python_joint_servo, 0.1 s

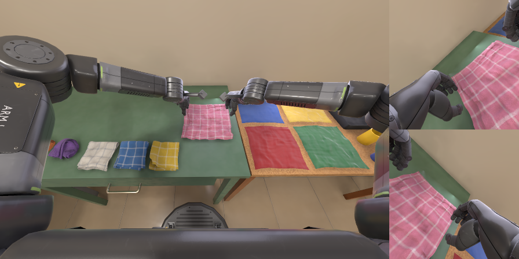R joints 96 42 -112 99 54 -49 66, 556 -175 938, 3 0 -100, 99 15 3, 34, tips 15 23 124, 21 71 125, 4 71 125, -13 72 122, -28 74 110. L joints 103 18 -123 90 60 -49 84, 561 45 937, 0 -1 -100, -99 12 0, 34, tips 15 -23 124, 21 -72 126, 4 -72 126, -13 -72 122, -28 -74 109. Torso joints 333. Base. Head 0 52. Camera 76 -1 1416, 60 0 -80, 0 -100 0
right.servo_j([1.676, 0.740, -1.952, 1.724, 0.942, -0.859, 1.153])
right.gripper.move(0.034)
right.move_thumb(0.015, 0.023, 0.124)
right.move_index(0.021, 0.071, 0.125)
right.move_middle(0.004, 0.071, 0.125)
right.move_ring(-0.013, 0.072, 0.122)
right.move_little(-0.028, 0.074, 0.110)
left.servo_j([1.804, 0.320, -2.140, 1.579, 1.047, -0.857, 1.470])
left.gripper.move(0.034)
left.move_thumb(0.015, -0.023, 0.124)
left.move_index(0.021, -0.072, 0.126)
left.move_middle(0.004, -0.072, 0.126)
left.move_ring(-0.013, -0.072, 0.122)
left.move_little(-0.028, -0.074, 0.109)
torso.move(0.333)
base.move(0.000, 0.000, 0.000)
head.move(-0.001, 0.907)

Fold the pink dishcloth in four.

right.servo_j([1.667, 0.724, -1.947, 1.734, 0.943, -0.907, 1.207])
right.move_thumb(0.015, 0.022, 0.124)
left.servo_j([1.800, 0.319, -2.140, 1.605, 1.024, -0.872, 1.500])
left.move_thumb(0.015, -0.022, 0.125)
